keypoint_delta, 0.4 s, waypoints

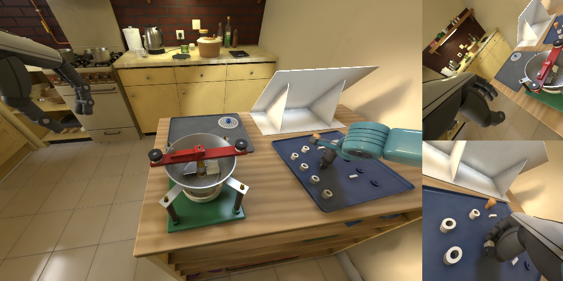R 400 419 334, 0 100 0, 67 0 75, 11, tips 15 34 124, 24 59 125, 6 61 125. L -234 136 211, 1 100 0, -17 0 -99, 36, tips 15 -21 124, 24 -72 125, 7 -72 125. Base. Camera 1299, 0 67 74, 100 0 0

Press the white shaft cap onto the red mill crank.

R477464495507499509492499493t502515495i499493498m500492497 L500500500501500504499500496t500500500i500500500m499500500 B500500500
